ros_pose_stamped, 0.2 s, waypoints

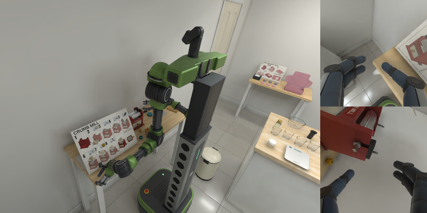R 441 -68 161, 67 74 0, -31 28 91, 81, tips 0 -50 146, 12 49 146, -12 49 147. L 170 592 46, 41 50 -77, 78 -63 0, 32, tips 0 25 145, 12 -24 146, -12 -24 147. Base. Camera -421 886 981, 49 -69 -53, -76 -64 11
right_pose: {position: {x: 0.4413, y: -0.0679, z: 0.1611}, orientation: {x: 0.106, y: 0.700, z: 0.591, w: 0.387}}
right_gripper: {position: 0.0814}
right_thumb: {thumb_x: 0.0000, thumb_y: -0.0495, thumb_z: 0.1459}
right_index: {index_x: 0.0115, index_y: 0.0490, index_z: 0.1464}
right_middle: {middle_x: -0.0115, middle_y: 0.0490, middle_z: 0.1467}
left_pose: {position: {x: 0.1697, y: 0.5919, z: 0.0462}, orientation: {x: -0.849, y: -0.403, z: -0.309, w: 0.146}}
left_gripper: {position: 0.0323}
left_thumb: {thumb_x: 0.0000, thumb_y: 0.0253, thumb_z: 0.1454}
left_index: {index_x: 0.0115, index_y: -0.0242, index_z: 0.1463}
left_middle: {middle_x: -0.0115, middle_y: -0.0239, middle_z: 0.1466}
base: {forward: 0.0000, left: 0.0000, turn_left: 0.000}

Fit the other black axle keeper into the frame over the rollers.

right_pose: {position: {x: 0.4458, y: -0.0833, z: 0.1512}, orientation: {x: 0.257, y: 0.636, z: 0.623, w: 0.376}}
right_gripper: {position: 0.0825}
right_thumb: {thumb_x: 0.0000, thumb_y: -0.0496, thumb_z: 0.1458}
right_index: {index_x: 0.0115, index_y: 0.0477, index_z: 0.1464}
right_middle: {middle_x: -0.0115, middle_y: 0.0495, middle_z: 0.1465}
left_pose: {position: {x: 0.1703, y: 0.5915, z: 0.0463}, orientation: {x: -0.850, y: -0.400, z: -0.308, w: 0.151}}
left_gripper: {position: 0.0320}
left_thumb: {thumb_x: 0.0000, thumb_y: 0.0251, thumb_z: 0.1453}
left_index: {index_x: 0.0115, index_y: -0.0247, index_z: 0.1462}
left_middle: {middle_x: -0.0115, middle_y: -0.0237, middle_z: 0.1466}
base: {forward: 0.0000, left: -0.0002, turn_left: 0.001}
